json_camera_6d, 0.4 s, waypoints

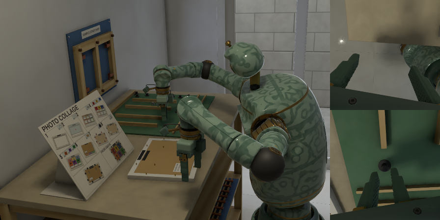R -2 35 2012, 6 94 35, 13 -35 93, 21. L 85 194 1367, 5 94 35, 47 -33 82, 86. Base. Camera 791, -6 -94 -35
{"right": {"position": [-0.002, 0.035, 2.012], "rotation": [-0.990, 0.008, 0.141, 0.129, -0.352, 0.927], "gripper": 0.021}, "left": {"position": [0.085, 0.194, 1.367], "rotation": [-0.883, -0.121, 0.453, 0.467, -0.328, 0.821], "gripper": 0.086}, "base": [0.000, 0.000, 0.000]}

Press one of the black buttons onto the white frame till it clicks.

{"right": {"position": [0.001, 0.071, 2.025], "rotation": [-0.990, 0.008, 0.142, 0.130, -0.352, 0.927], "gripper": 0.021}, "left": {"position": [0.085, 0.194, 1.367], "rotation": [-0.883, -0.121, 0.453, 0.467, -0.328, 0.821], "gripper": 0.086}, "base": [0.000, 0.000, 0.000]}
